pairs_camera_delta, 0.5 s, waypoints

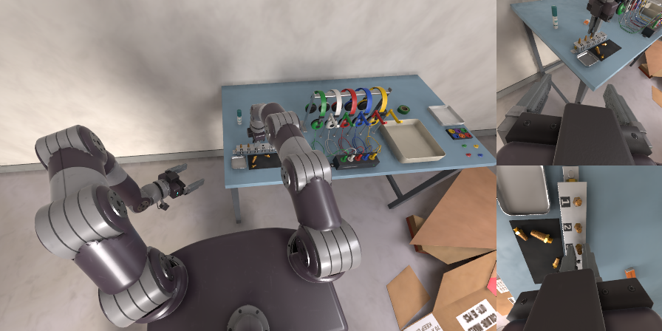R 40 -116 1001, -2 45 89, -26 -87 43, 14. L -226 37 799, 58 -33 74, 75 57 -33, 94. Camera 842, 0 -54 -84

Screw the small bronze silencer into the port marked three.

R: position x=+0 y=+0 z=+0 rotation rx=+1.8 ry=-29.7 rz=-59.5 | L: position x=+0 y=+0 z=+0
